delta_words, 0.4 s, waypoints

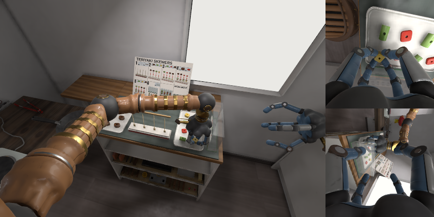R 449 499 392, -92 33 23, -5 -67 74, 112, tips 0 -66 179, 66 0 179, 0 66 178, -66 0 178. L 180 713 469, 0 100 0, -64 0 77, 23, tips 0 20 178, 20 0 178, 0 -23 178, -19 0 178. Base. Head 7 45. Camera 759, 0 71 71, 100 0 0

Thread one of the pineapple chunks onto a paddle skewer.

R right 0 open 1t500500500i500500500m500500500r500500500 L left 46 up 65 away 15 ccw 3 close 15t500493497i491500495m500512494r509500495 B500500500
